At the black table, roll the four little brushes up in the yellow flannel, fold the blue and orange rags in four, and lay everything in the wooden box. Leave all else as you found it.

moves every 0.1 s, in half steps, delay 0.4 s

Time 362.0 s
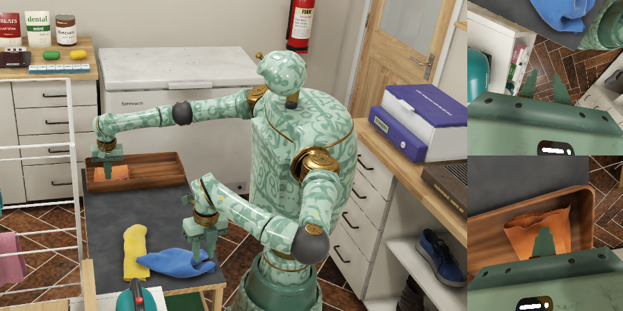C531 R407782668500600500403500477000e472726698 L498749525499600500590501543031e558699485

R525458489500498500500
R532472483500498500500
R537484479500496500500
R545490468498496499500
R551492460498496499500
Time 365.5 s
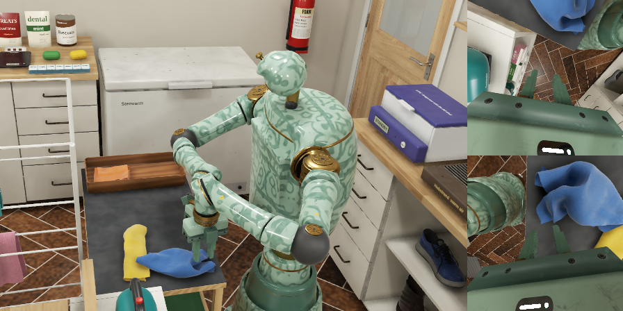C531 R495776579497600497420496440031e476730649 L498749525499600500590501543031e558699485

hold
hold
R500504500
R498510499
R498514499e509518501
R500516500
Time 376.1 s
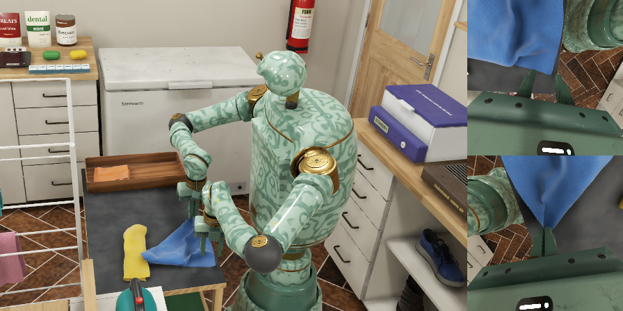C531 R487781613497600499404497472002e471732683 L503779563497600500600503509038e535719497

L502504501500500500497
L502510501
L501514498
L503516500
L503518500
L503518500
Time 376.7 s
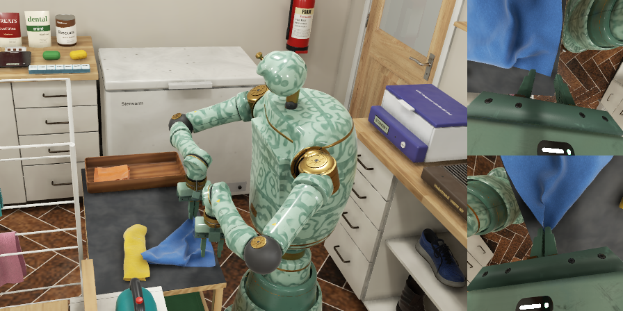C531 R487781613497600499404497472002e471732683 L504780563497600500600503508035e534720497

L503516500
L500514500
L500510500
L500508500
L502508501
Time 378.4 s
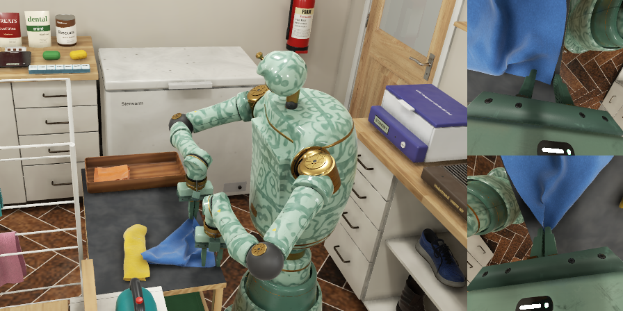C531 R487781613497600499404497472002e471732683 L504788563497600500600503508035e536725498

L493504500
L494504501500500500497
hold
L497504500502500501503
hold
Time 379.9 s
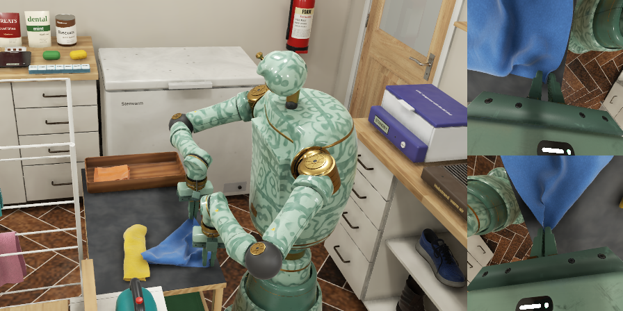C531 R487781613497600499404497472002e471732683 L502788563496600500600504508008e535725499

hold
hold
hold
L497502498
hold
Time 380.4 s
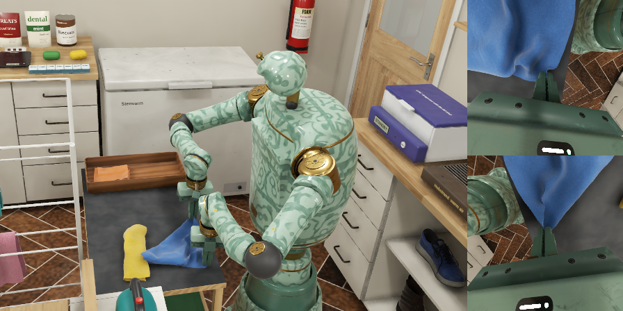C531 R487781613497600499404497472002e471732683 L501788563496600500600504508002e535725499

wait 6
R499498502 L498498499500498500500
R499494502 L498492499
R499492502 L497486500498498499500
R499490502 L499480502498498499500
R496486502 L497476500500496500500
R494482501 L496470499500496500500
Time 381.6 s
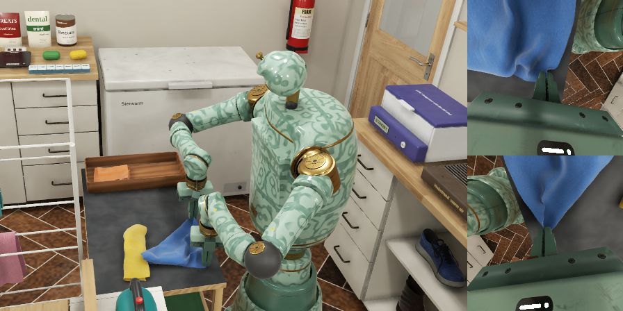C531 R487781613497600499404497472002e471732683 L500788563496600500600504509002e535725499

R490476503 L493464500500496500500
R488470504 L487460501500494500500
R484462506e492476504 L484456501500494500500
R482460504 L483452500500494500500
R479458505 L481450499500494500500
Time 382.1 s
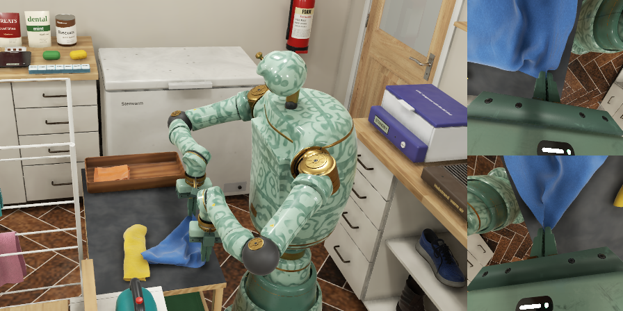C531 R486778613497600499404497472002e470729683 L499782563496600499599504511002e533721499

R478458504 L481450499500494500500
R478456504 L481450499500494500500
R480458503 L481452499500494500500
R480458503 L480454498500494500500
R480458503 L480456500
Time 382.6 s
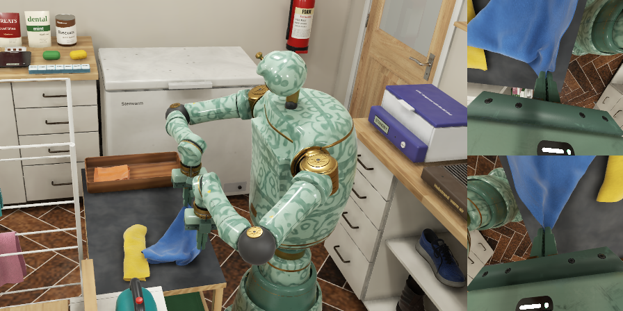C531 R482768614497600499404497472002e468722685 L495770563496600499599504517002e530713499

R478458504 L480454500500496500500
R478456504e497472500 L478452499501496498500
R478454504501500498500e497472500 L477452498500496497500
R476454503 L478452499498496499500
R476456503 L478452499500496500500
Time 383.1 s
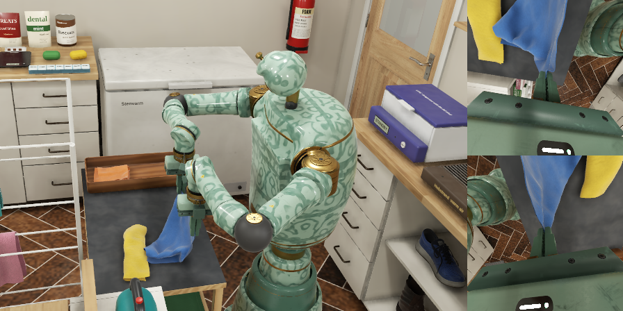C531 R476757615497600499404497472002e466712686 L490758562496600499598504521002e527704500

R476456503 L478454499500496500500
R477458501 L477458498500496500500
R477462501503502500500 L477462501500496500500
R478466504 L477464501
R479468505500500500500 L480468500e489490512
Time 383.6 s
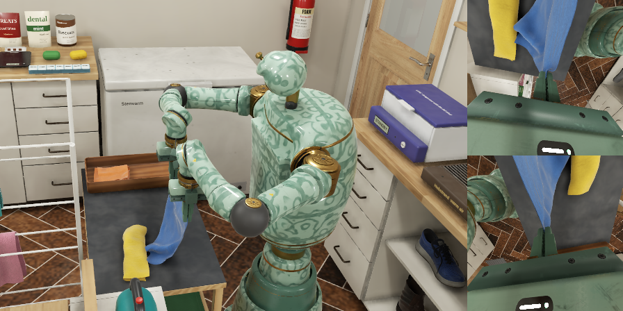C531 R469745616498600499404498472002e465704687 L484745562497600499597503525002e524695502

R480472503 L482474502e489494512
R480476503 L482478502501500498500e492486511
R479478505501500498500 L480476500e490484515
R479480505 L479478502
R480480503 L479480502
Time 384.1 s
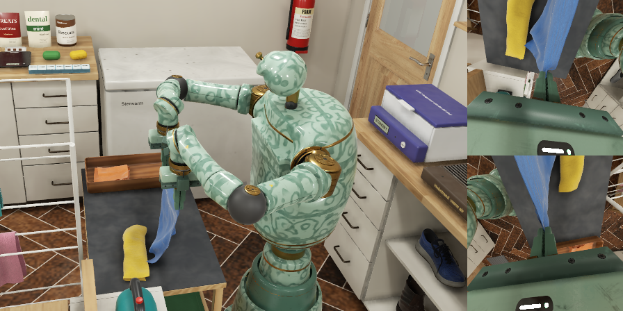C531 R463735616499600500404499473002e465696687 L478735562497600500596503527002e522689505

R480480503 L480480503498500499500
R482484504 L485484504
R485486504501500498500 L486486502
R488488504 L487488501
R490490503 L490490500
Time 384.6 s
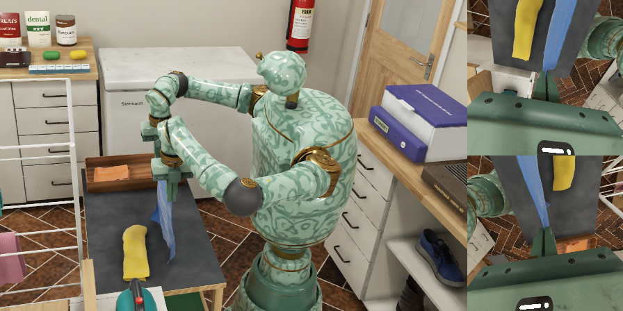C531 R458729617500600500404500472002e465692686 L472729563498600500596501527002e519686508

R494494501
hold
hold
hold
hold
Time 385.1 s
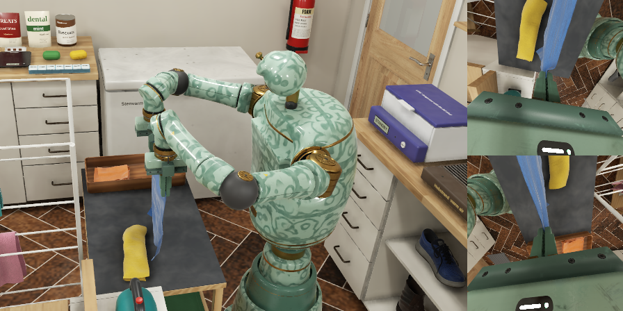C531 R454725618501600500404501472002e465690686 L468725563499600500596501527002e517683511

hold
hold
hold
hold
hold
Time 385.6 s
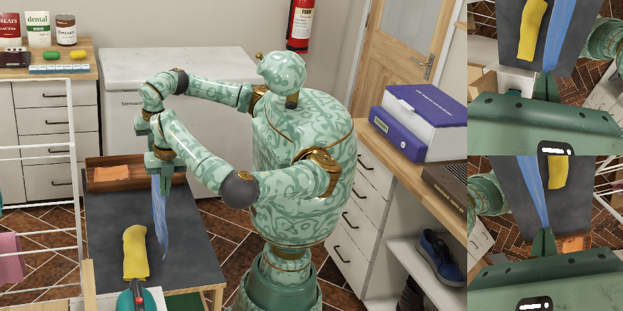C531 R453725618501600500404501472002e465690686 L468725563499600500596501527002e517683511

hold
hold
hold
hold
hold
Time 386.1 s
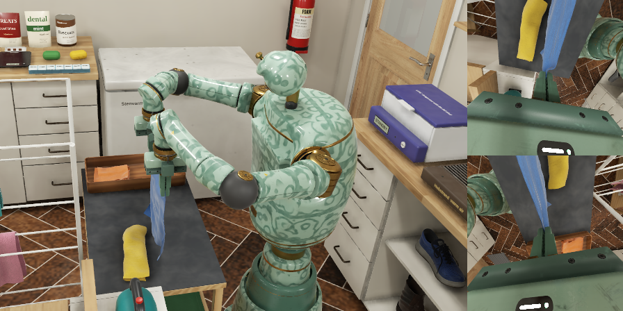C531 R453725618501600500404501472002e465690686 L468725563499600500596501527002e517683511

hold
hold
hold
hold
hold
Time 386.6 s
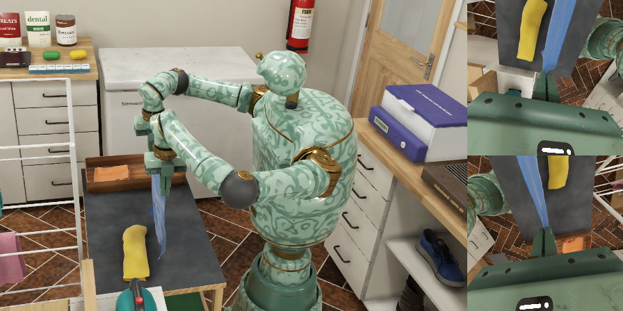C531 R453725618501600500404501472002e465690686 L468725563499600500596501527002e517683511

hold
hold
hold
hold
hold
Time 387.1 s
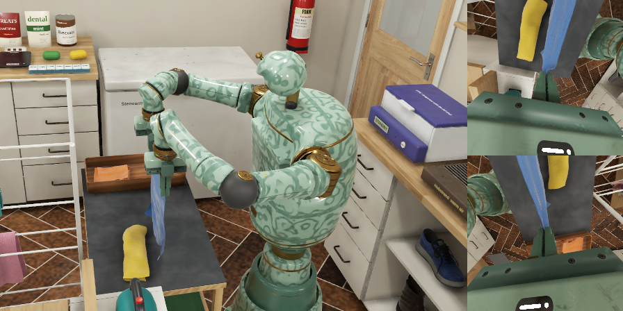C531 R453725618501600500404501472002e465690686 L468725563499600500596501527002e517683511

hold
hold
hold
hold
hold
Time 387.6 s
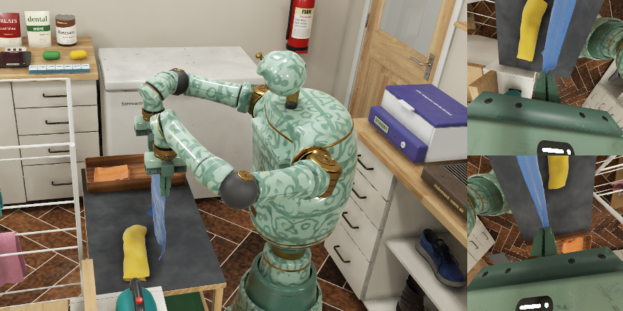C531 R453725618501600500404501472002e465690686 L468725563499600500596501527002e517683511

hold
hold
hold
R503504502 L503504502
R505510503 L506508502
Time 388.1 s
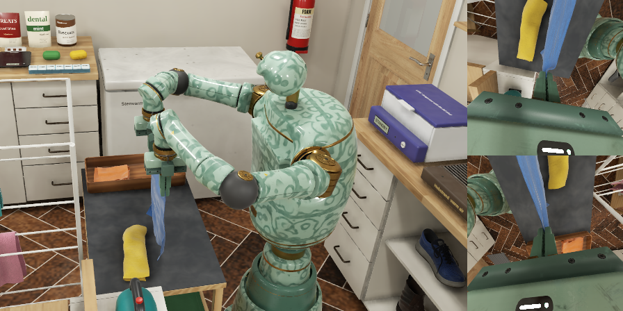C531 R453725618501600500404501472002e465690686 L468725563499600500596501527002e517683511

R507514505 L507512500
R508514506 L510512500501500498500
R509516504e499518504 L512514501
R511516505e499518504 L510512503
R514512505 L512512504
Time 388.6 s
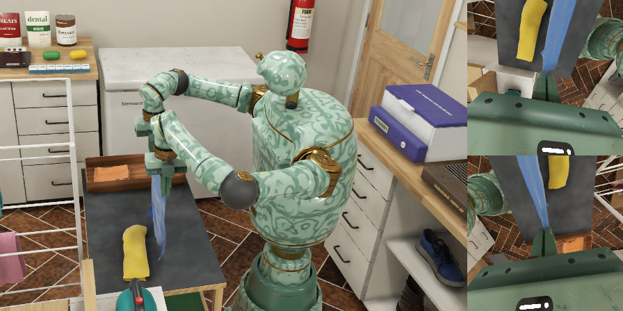C531 R454726618501600500404501472002e465691686 L468726563499600500596501527002e517684511

R517512507 L517512504
R520510507501500498500 L521510505500498497500
R523510506501500496500 L524510505501500496500
R524510507501500496500 L524510505501500496500
R523510509501500496500 L525510506501500496500
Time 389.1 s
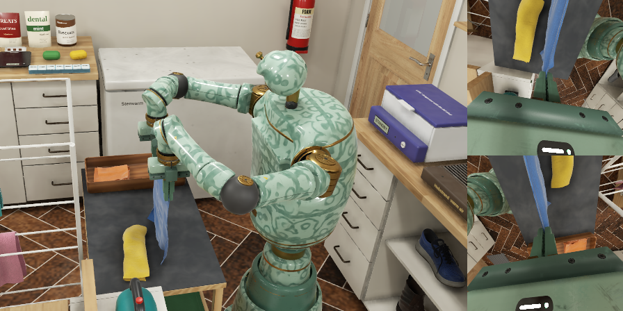C531 R457731619500600500404500472002e465695689 L471730564500600500596500527002e518686509

R524510507502500497500 L527510507501500496500
R526510509502500497500 L527510507501500496500
R527510507501500496500 L527510507
R527512510501500496500 L527510507500500497500
R527512510502500497500 L527512507501500496500
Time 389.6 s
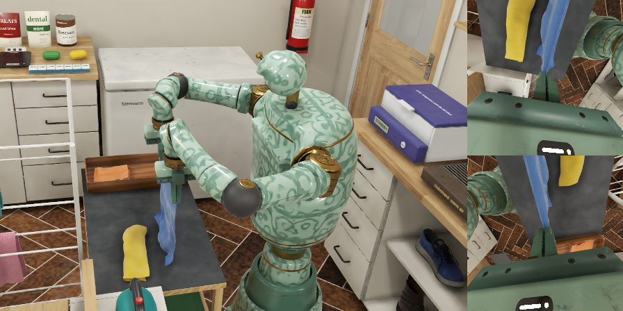C531 R462734621504600501404504472002e465696691 L477733566503600501596497527002e519687508

R529512508502500497500 L530512506501500496500
R529510508501500496500 L530512506501500496500
R527510510501500496500e501514506 L529512508501500496500
R527512510501500496500 L529512508501500496500
R529514508502500494500 L528512505501500496500
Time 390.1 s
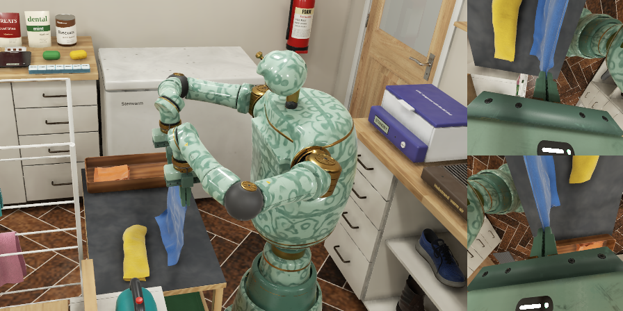C531 R469737623506600502404506472002e466697692 L483736568505600502596494527002e520688507

R529514508503500495500 L530514506502500494500
R530514509503502495500 L531514508502500494500
R527514510501500496500 L529514508500500493500
R527514510501500496500 L527514507
R526516509502500494500 L525516506501500496500
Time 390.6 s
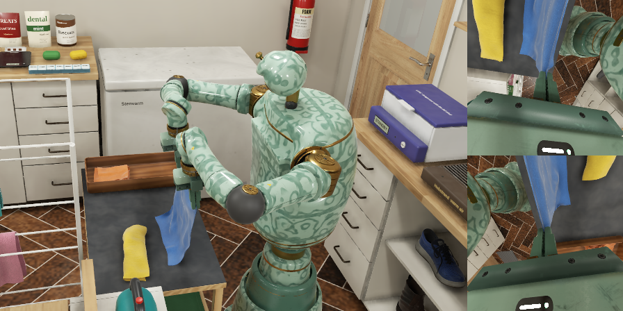C531 R476740625510599502404510472002e466700694 L491740570508600503596491527002e521689505

R524516507 L525516506501500496500e501518496
R521516505502500497500 L521518505501500496500
R520518507502500497500 L521518505
R518518506 L519518504500500497500
R518520506500500497500 L519520504501500496500
